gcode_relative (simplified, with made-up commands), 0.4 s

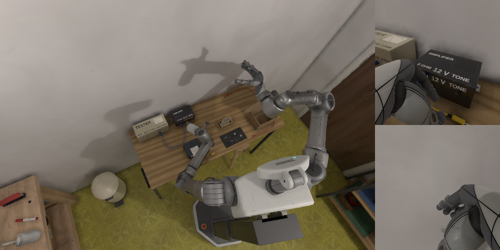R 595 20 735, 55 83 12, 83 -55 -5, 104, tips 9 -10 133, 25 112 135, 7 113 135, -11 113 131. L 655 206 68, 50 -28 -82, -49 -87 0, 9, tips 17 -33 122, 18 -69 123, 7 -46 79, -10 -43 71. Base. Camera -22 416 1521, 42 -10 -90, -16 -99 4

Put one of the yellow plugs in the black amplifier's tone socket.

T2 G91 G1 X25.3 Y-14.7 Z-28.8 A0.0 B0.0 C0.0 S14.7
T2 M100 (thumb) -1.2 4.5 -0.1
T2 M100 (index) -0.9 -4.2 0.0
